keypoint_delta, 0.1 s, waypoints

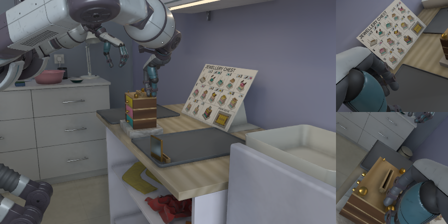R -63 206 1225, 2 100 3, -37 -2 93, 5, tips 21 46 152, 34 73 155, 8 71 153. L -273 118 1596, 6 100 0, -100 6 8, 28, tips 22 -34 153, 34 -83 155, 9 -82 154. Base. Camera 388, 0 23 97, 100 0 0

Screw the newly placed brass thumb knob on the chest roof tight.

R495499501495500502516500495t504520492i497488496m500493497 L500500500505500500496501501t500500500i500500500m501500500 B501499500
